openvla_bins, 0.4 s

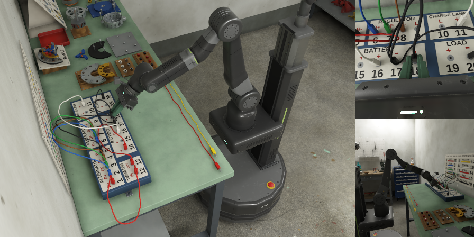R -274 -24 1488, -64 69 33, -41 -67 62, 11. Base. Camera 1146, -1 -67 -74

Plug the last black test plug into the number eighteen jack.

127 135 135 129 129 127 0 128 128 128
